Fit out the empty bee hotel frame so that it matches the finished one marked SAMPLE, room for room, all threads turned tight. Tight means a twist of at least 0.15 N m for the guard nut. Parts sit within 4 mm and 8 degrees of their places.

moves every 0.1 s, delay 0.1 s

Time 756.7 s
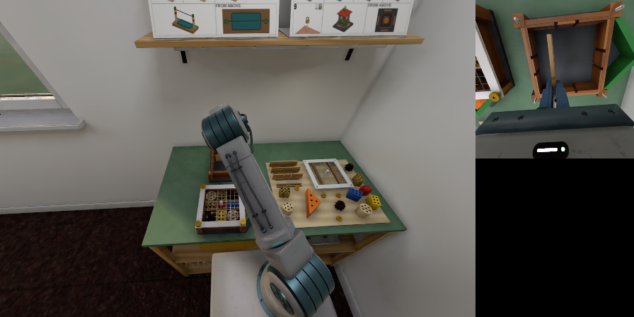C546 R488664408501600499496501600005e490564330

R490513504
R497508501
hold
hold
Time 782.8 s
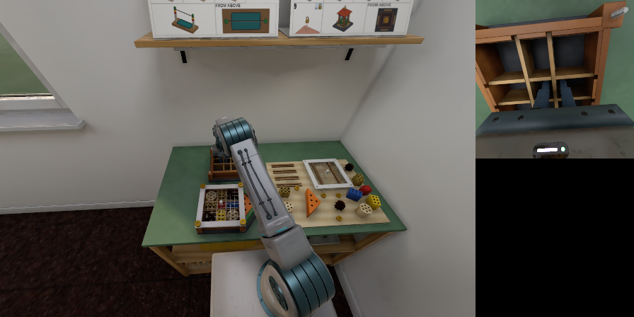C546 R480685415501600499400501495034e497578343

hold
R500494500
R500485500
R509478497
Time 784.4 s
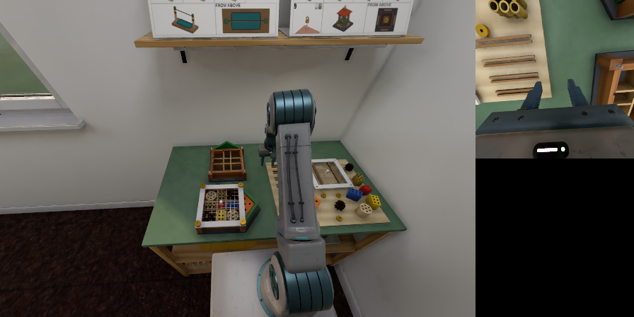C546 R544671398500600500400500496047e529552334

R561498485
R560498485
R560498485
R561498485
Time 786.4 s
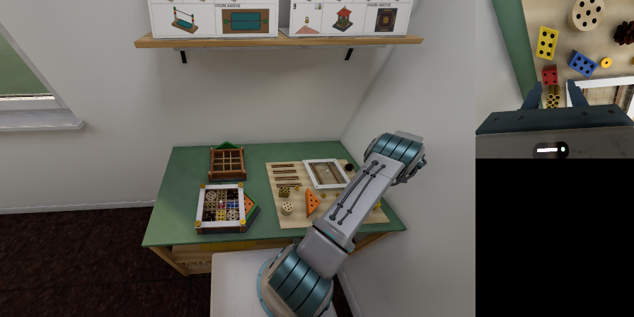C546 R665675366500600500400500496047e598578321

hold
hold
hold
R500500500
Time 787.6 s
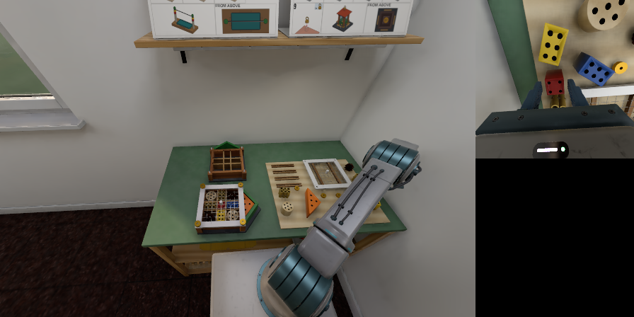C546 R666683366500600500400500495047e600583322

hold
hold
R500500500500500500475
hold
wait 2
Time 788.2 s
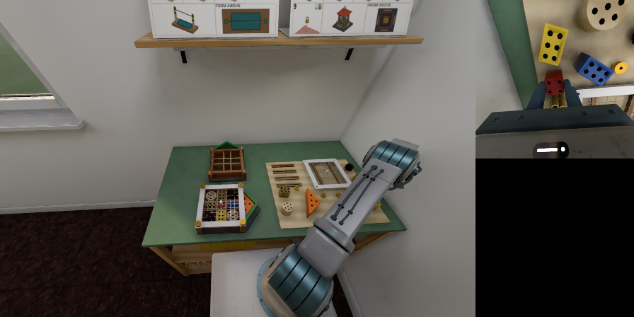C546 R666683366500600500400500495032e600583322

R500494500
R500485500
R499471500
R497457500
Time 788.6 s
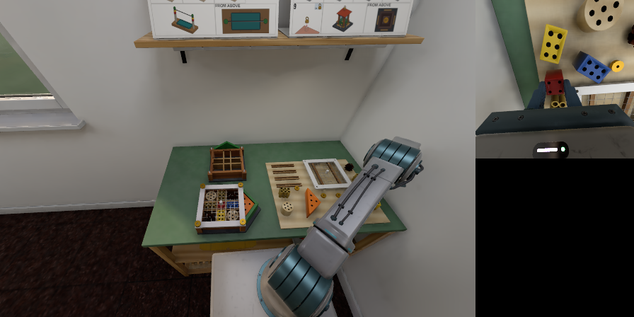C546 R666678366500600500400500495032e600581322

R483458504
R461472510499500500500
R444485515
R438491516
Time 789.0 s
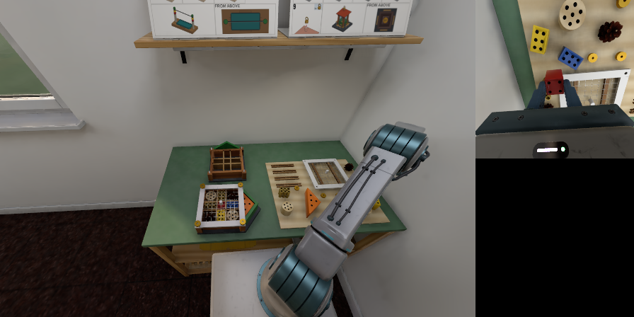C546 R651663370501600500400501495032e588565322

R439493515
R439494516
R438495516e463480506
R438496516
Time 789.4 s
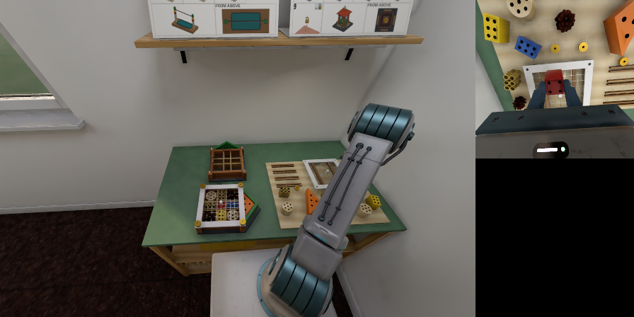C546 R625661377501600500400501496032e572554324

R439496516
R440497515
R439497515
R438497516
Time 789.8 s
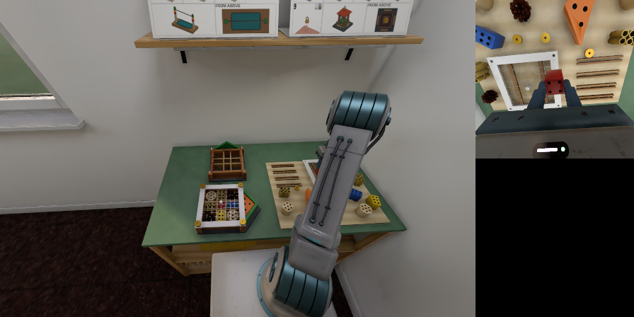C546 R599659384501600500400501496032e558548325

R438497516
R439498516
R439498516
R439499515
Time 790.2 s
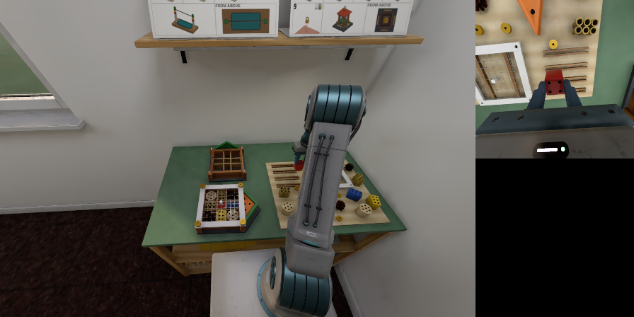C546 R573658391501600500400501496032e545546326

R439499515
R439499516
R439499516
R439500516
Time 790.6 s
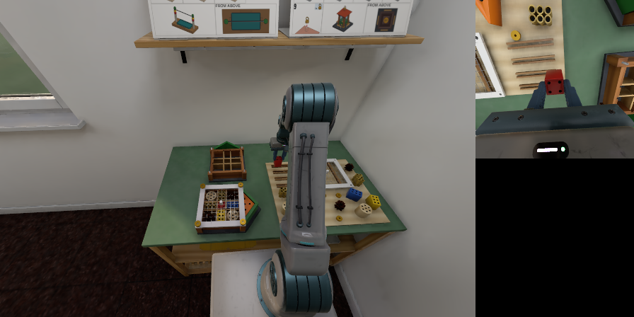C546 R546658398501600500400501496032e533547328

R439500516
R439501515
R439501515
R439502516
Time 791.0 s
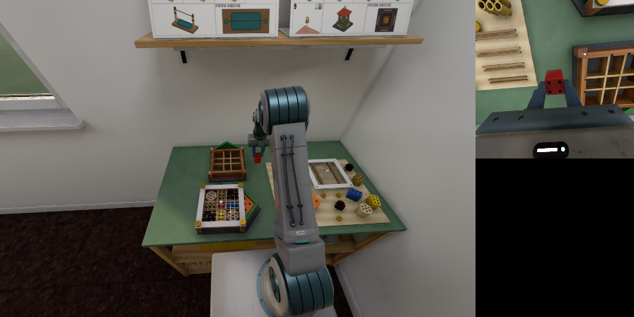C546 R520658405501600500400501496032e521551331

R440503516
R441504515
R447506513e471520508
R456507511
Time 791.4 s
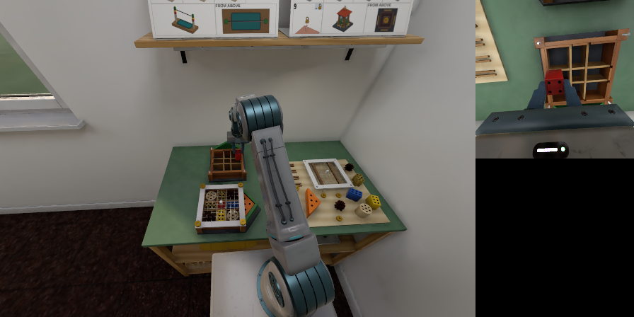C546 R498660411501600500400501495032e511557334

R467508509
R479509506
R489508503
R495503501
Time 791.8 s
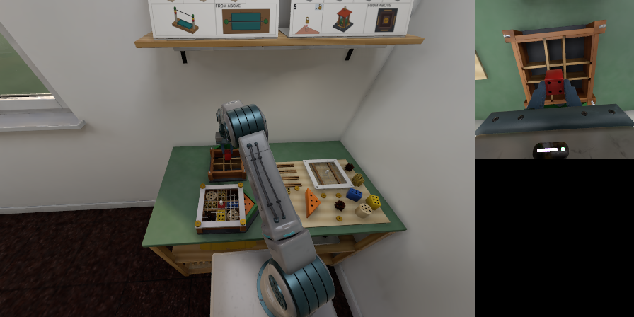C546 R485664415501600500400501495032e503565338

hold
hold
hold
R500505500
R500510500
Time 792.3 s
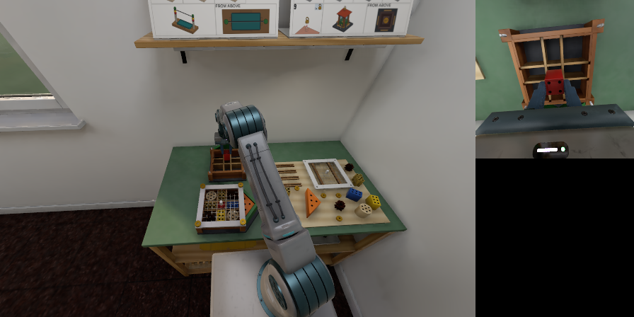C546 R485664415501600500400501495032e503566338

R500512500501500500500
R501511500
R501510499
R500512500
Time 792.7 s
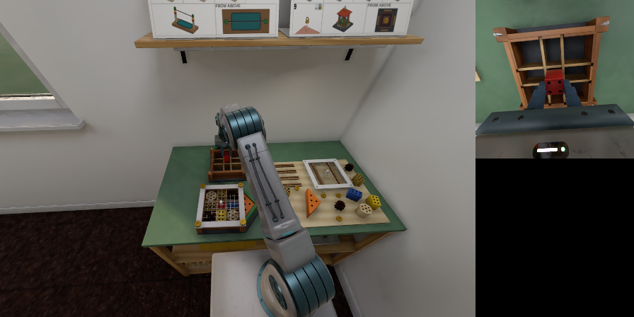C546 R485669415501600501400501495032e502567339

R500517500
R500520500
R500519500
R500515500
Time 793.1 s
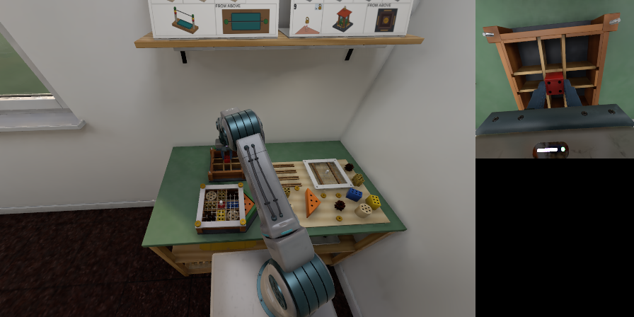C546 R485677415501600501400501495032e501571341

R500508500
hold
R500500500
hold
R500500500500500500515
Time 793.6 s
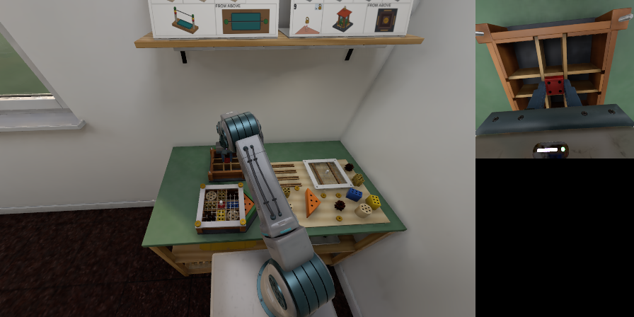C546 R485680415501600501400501495032e501573342

hold
hold
hold
R501499499
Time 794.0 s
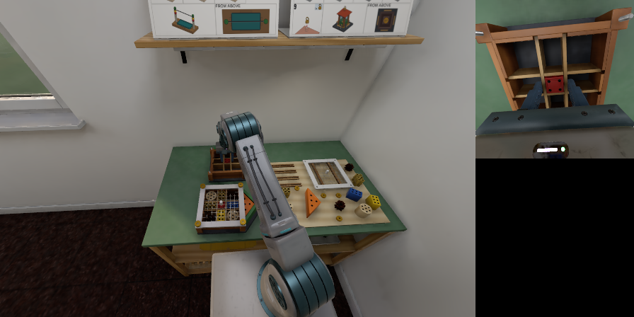C546 R485680415501600501400501495047e501573342

R503492498500499500500
R509484494500495500500
R523482485500487500500
R537485475500479500500
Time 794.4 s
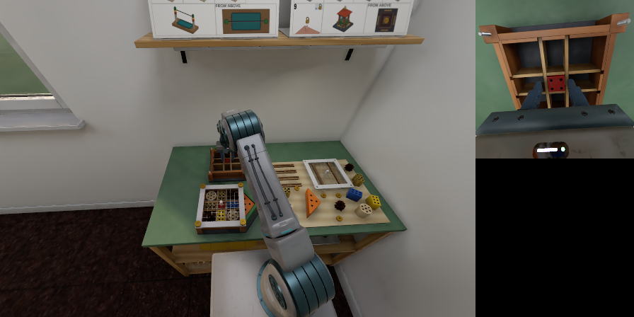C546 R488675413501600501401501490047e505566339

R547488469500474500500
R551491467499471500500
R553493466499471500500
R553495465500471499500
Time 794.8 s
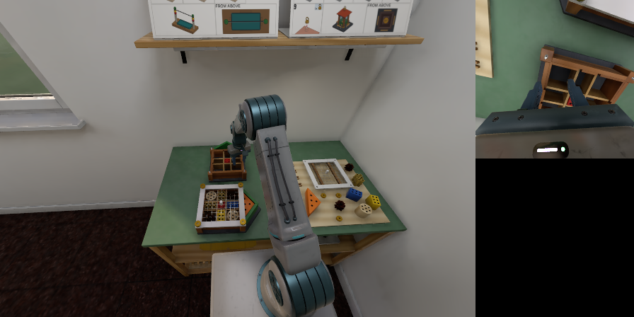C546 R505671401500600501410501457047e516555334

R553497464500470499500
R553498465499470499500
R553499466499470500500
R553501465499470500500
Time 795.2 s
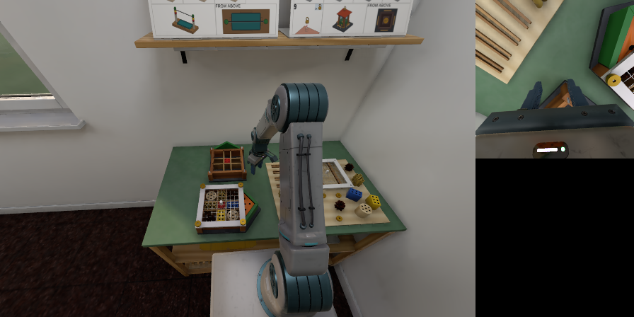C546 R527670386500600501437501423047e532545326

R552503466500471499500
R549505468500472499500
R542508472500477500500
R534510477499483500500
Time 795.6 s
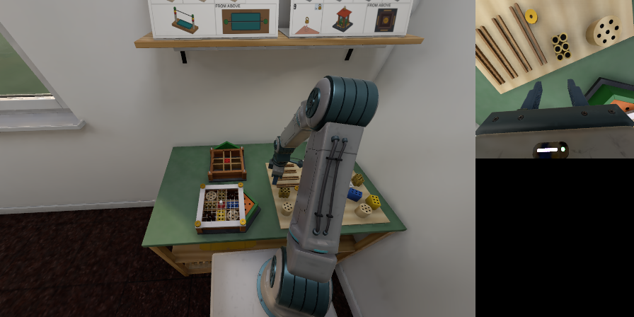C546 R551671369500600500480500402047e551540317

R523511485499491499500
R513511492
R505508496500500500500
hold
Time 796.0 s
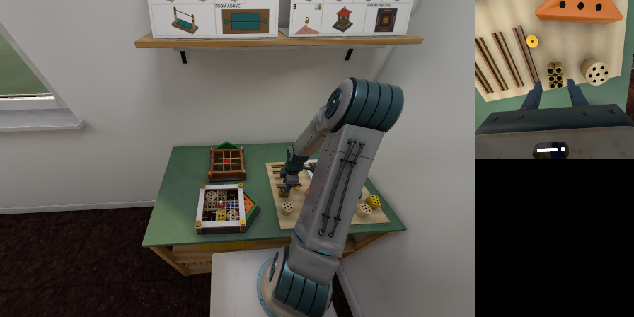C546 R560676363500600500491500400047e556542318

hold
hold
hold
R500507501
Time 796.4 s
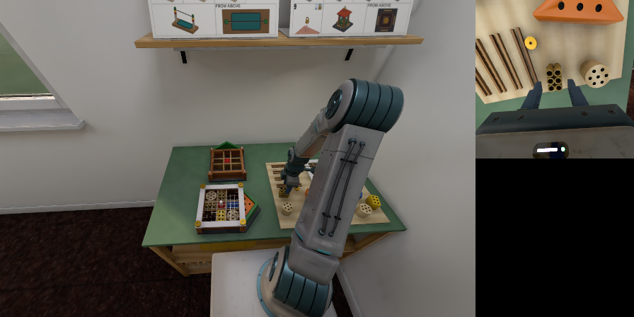C546 R560676363500600500491500400047e556542318

R500514501
R500516500
R500513500
R499508499
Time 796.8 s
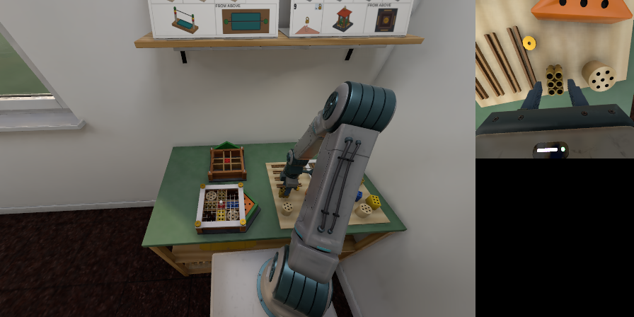C546 R560681363500600500491500400047e557545322

R500503500
R500500500
hold
R500500500500500500475
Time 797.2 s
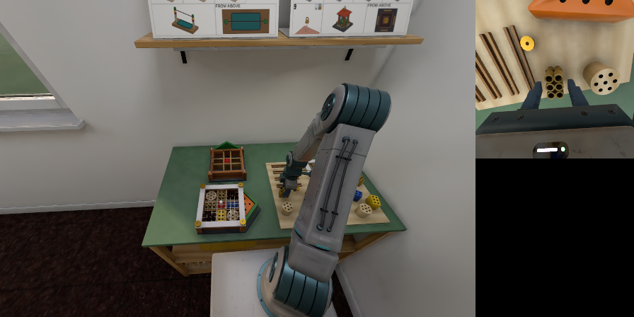C546 R560683363500600500491500400047e556546323

R500500500
hold
hold
R500498500
R500490500
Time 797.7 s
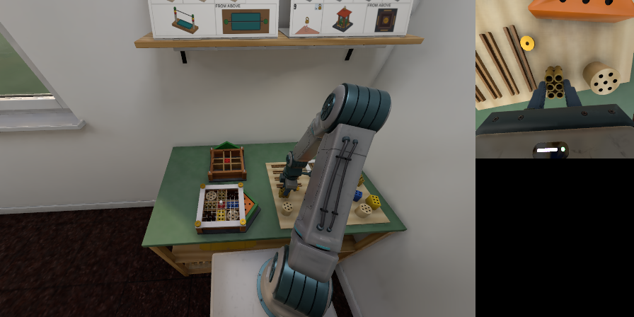C546 R560683363500600500491500400032e557545322

R498481501
R488473506500499500500
R476468514
R463470521499498500500
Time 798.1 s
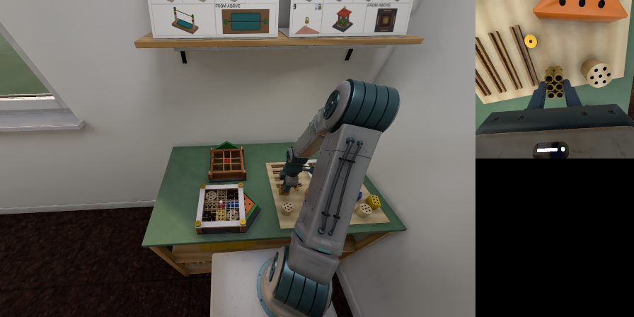C546 R556674365500600500491500400032e552540317

R455475524499498500500
R451479527500498500500
R450482528500498500500
R450485528500498500500
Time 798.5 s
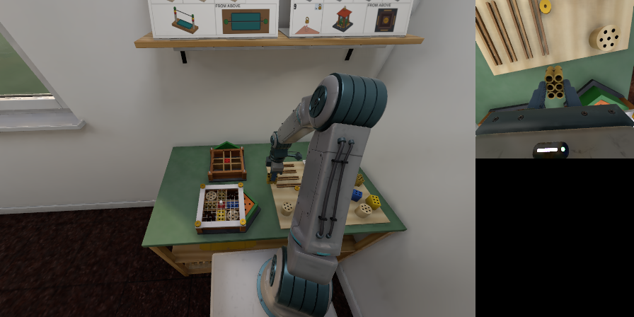C546 R538663376500600500494500400032e543539318

R449487528500497500500
R449489528
R449490529500498500500e475513516
R449492530501497500500e474515517
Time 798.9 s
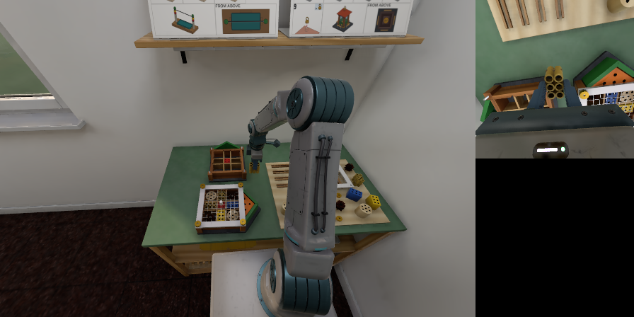C546 R516658389501600499498499400032e533544325

R448494529501497500500e475518519
R448497529500498501500e475522521
R449499529500498501500
R450503528500498500500
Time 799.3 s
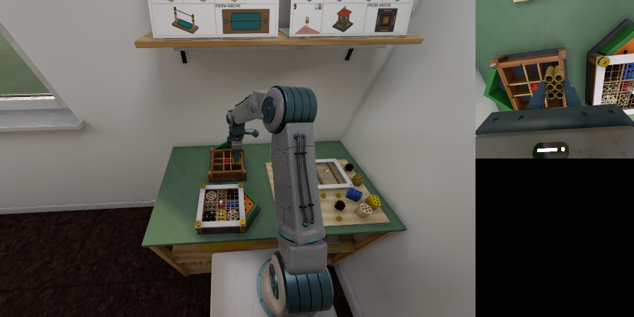C546 R494656402501600499501499400032e522553334

R453507526501498500500
R462512522501498500500
R472515516
R483516510
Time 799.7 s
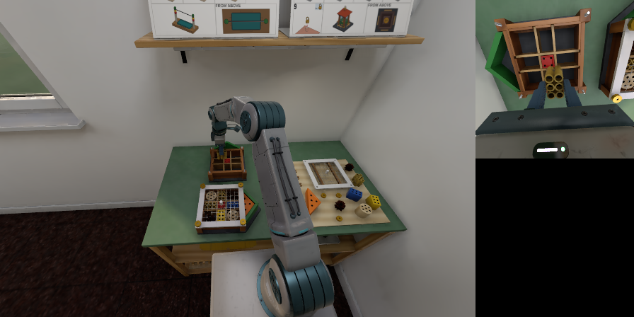C546 R475659412501600499504499400032e511566341

R492515505
R498509502
hold
hold
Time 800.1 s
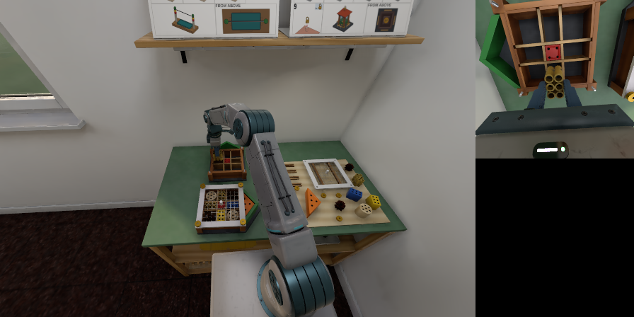C546 R472664414501600500504500400032e510570343

R500500499
hold
R499505499500500501500
R499509499501500501500
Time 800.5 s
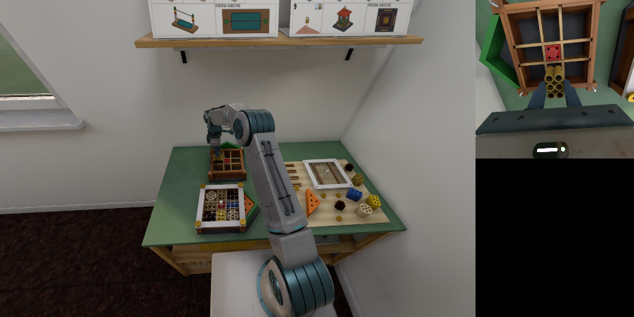C546 R472665414501600500504500400032e510570343

R500511500
R500510500
R500511500
R500512500
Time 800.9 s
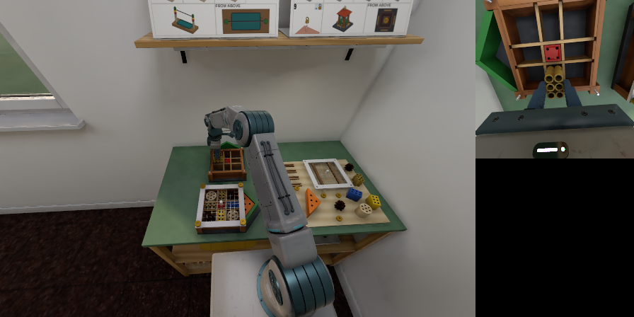C546 R472670414500600501504501400032e509571344

R500516500
R500520500
R501520500
R501515500
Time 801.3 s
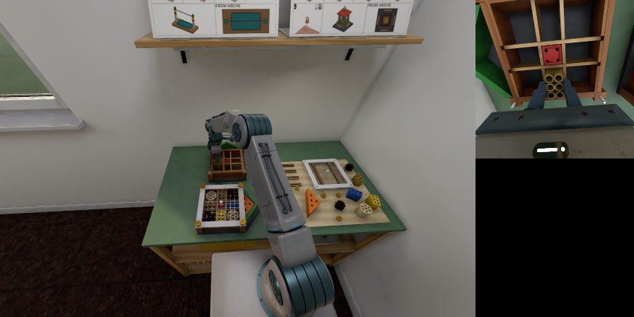C546 R472677414500600501504501400032e509574346

R500508500
hold
hold
hold
R501500500
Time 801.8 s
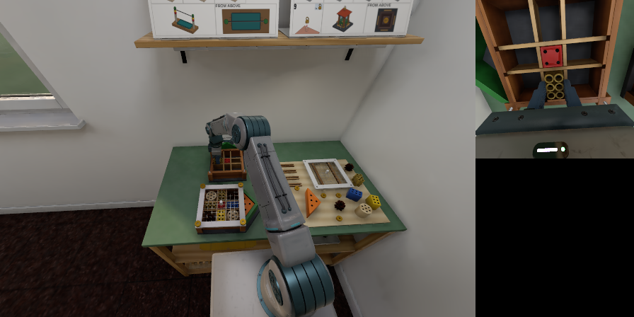C546 R472680414500600501504501400032e508577347

hold
R501500500
hold
hold
R500500500500500500515
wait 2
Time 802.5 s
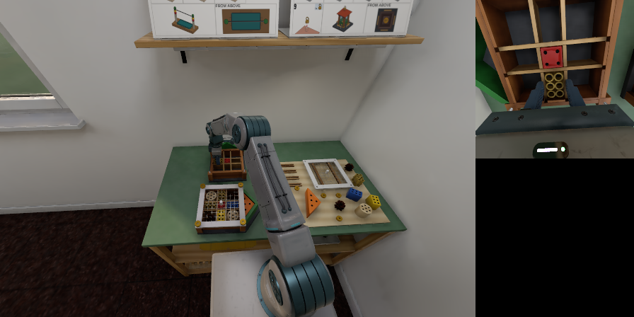C546 R472680414500600501504501400047e509577347

hold
R501498500
R505492499500501500500
R511486498500503500500
R527486495500507500500
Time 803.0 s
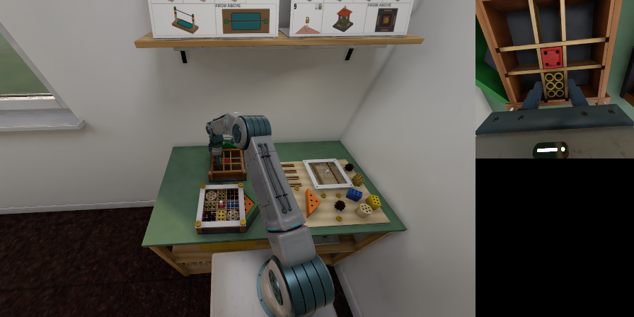C546 R473679414500600501504501400047e509575346

R543489493500512500500
R555492492500515500500
R559493491499516500500
R561495491499517500500
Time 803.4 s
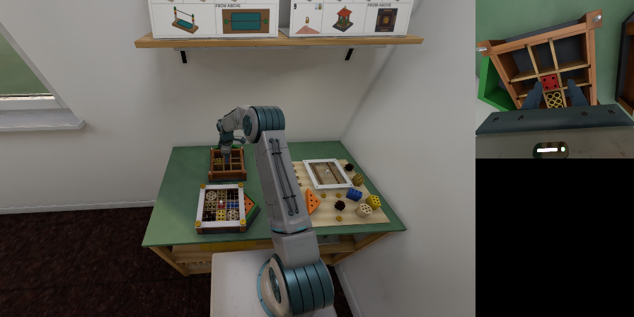C546 R492673411501600501485501401047e521564342

R561496491500517500500
R561496490500517500500
R561496490499517500500
R561497491499517500500
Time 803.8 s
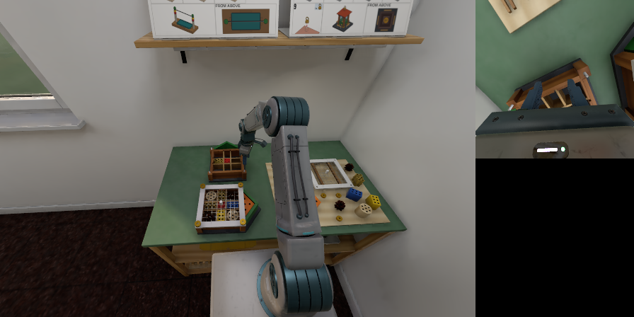C546 R515672407500600501463501407047e530558339

R562498491500517500500
R562497491500517500500
R561498491500517500500
R561498491500517500500
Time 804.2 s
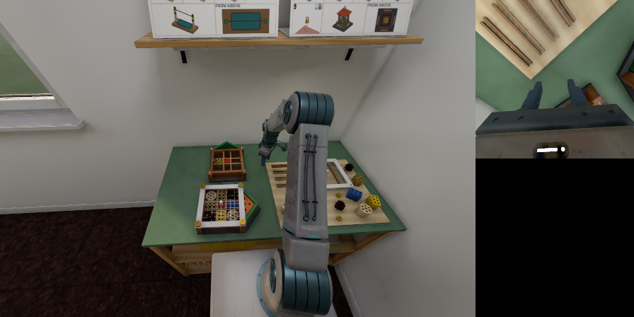C546 R545670402500600500438500421047e544554334

R561499490499517500500
R562499490499517500500
R561499491500518500500
R561499491500518500500
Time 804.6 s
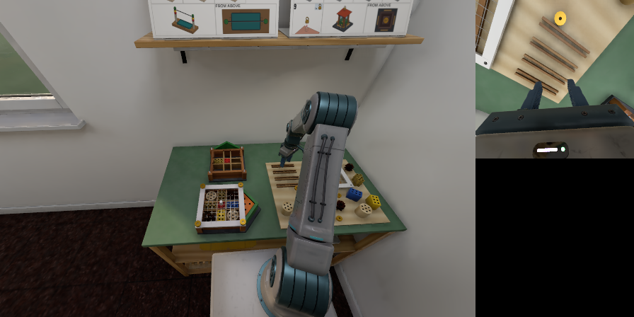C546 R571670398500600500420500440047e556554332

R561499491500517500500
R562500491500517500500
R561500491500517500500
R561501490500517500500
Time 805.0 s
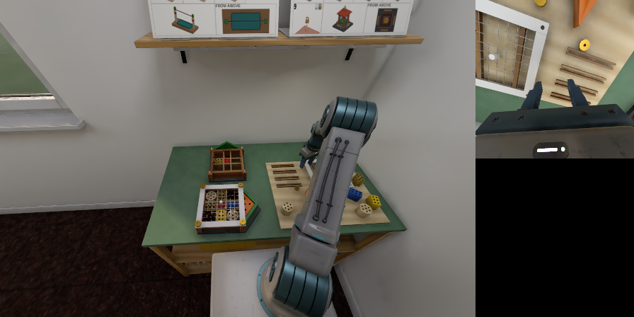C546 R597670394500600500407500462047e567558331

R561501490500517500500
R561501491500517500500
R562502491500517499500
R561503491500517500500
